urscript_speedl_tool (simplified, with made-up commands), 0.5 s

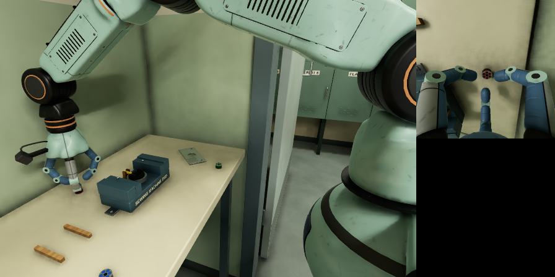R -334 330 505, 1 100 0, -49 0 87, 34, tips 0 -25 133, 21 13 132, -21 12 133. Base. Camera 356, 0 38 93, 100 1 0

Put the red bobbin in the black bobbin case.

speedl(in_tool([0.003, 0.007, 0.032, 0.00, 0.00, -0.28]), a=5)
rq_move(193)
set_thumb([0.000, 0.000, 0.000])
set_index([0.000, 0.000, 0.000])
set_middle([0.000, 0.000, 0.000])
set_base([0.000, 0.000, 0.000])
